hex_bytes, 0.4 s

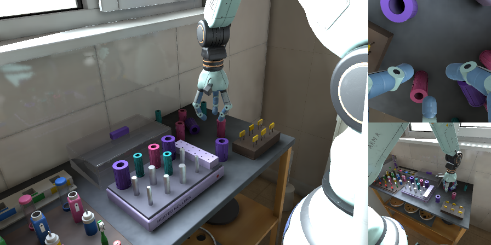R 73 405 829, 0 100 -1, -72 1 70, 43, tips 0 -29 146, 26 15 147, -26 15 147. Base. Camera 1272, -2 46 89, 100 5 0

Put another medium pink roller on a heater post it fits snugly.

59388290C7E77FA800B23800800800800800800800800800800800800
